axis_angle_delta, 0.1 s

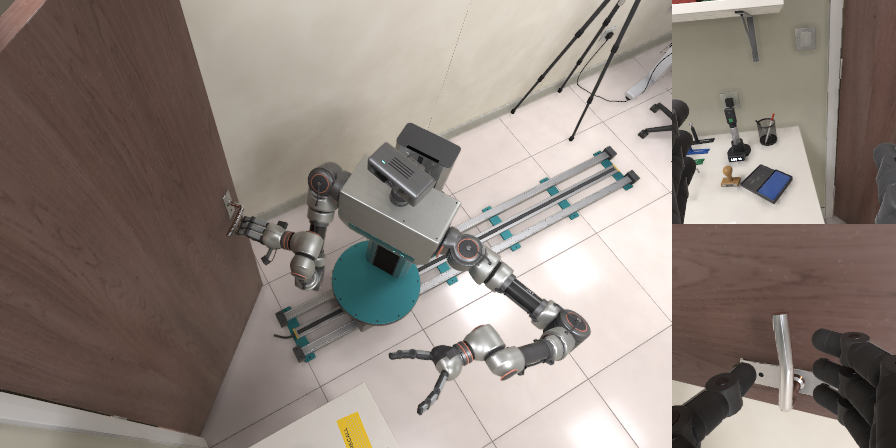R 372 -383 1039, 16 -93 -32, 12 -30 95, 40, tips 0 -30 145, 23 28 147, 0 28 147, -23 28 147. L 547 275 1178, 83 -55 -7, -56 -81 -16, 126, tips 0 76 145, 23 -74 147, 0 -74 147, -23 -74 147. Base. Camera 833 170 2466, -40 -20 -89, -51 86 4

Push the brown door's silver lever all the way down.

right position: -0.1 0.1 0.1; rotation: -0.64 -0.54 0.54 0.1; gripper: 4.0; thumb: 0.0 0.0 0.0; index: 0.0 0.0 0.0; middle: 0.0 0.0 0.0; ring: 0.0 0.0 0.0
left position: -0.1 0.1 0.0; rotation: -0.84 -0.50 0.20 0.1
base: 0.5 -0.3 0.2
